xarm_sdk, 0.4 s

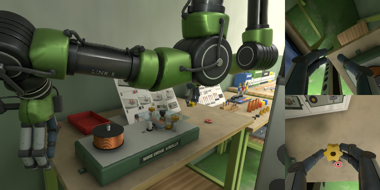R 303 -310 87, 0 -1 -100, -15 -99 1, 33, tips 0 -25 145, 12 24 147, -12 25 147. L 296 469 138, 0 0 -100, 68 -73 0, 22, tips 0 20 146, 12 -19 146, -12 -20 147. Base. Camera -65 609 360, 59 -77 -24, -79 -62 3
right.set_servo_cartesian([302.7, -309.6, 87.2, 179.5, 0.0, -8.6])
right.set_gripper_position(222)
right.move_thumb(0.0, -25.4, 145.0)
right.move_index(11.5, 24.4, 146.7)
right.move_middle(-11.5, 24.7, 146.5)
left.set_servo_cartesian([296.3, 469.4, 138.1, 179.9, 0.2, 42.9])
left.set_gripper_position(150)
left.move_thumb(0.0, 20.0, 145.6)
left.move_index(11.5, -19.1, 146.3)
left.move_middle(-11.5, -19.6, 146.9)
base.move(0.0, 0.0, 0.0)

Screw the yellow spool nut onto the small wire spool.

right.set_servo_cartesian([308.1, -222.2, 151.7, 180.0, 0.1, -2.2])
right.set_gripper_position(121)
right.move_thumb(0.0, -15.6, 142.4)
right.move_index(11.5, 15.4, 144.6)
right.move_middle(-11.5, 17.0, 144.6)
left.set_gripper_position(147)
left.move_thumb(0.0, 19.9, 145.6)
left.move_index(11.5, -18.8, 146.7)
left.move_middle(-11.5, -19.5, 146.9)
base.move(-0.2, 0.0, 0.0)
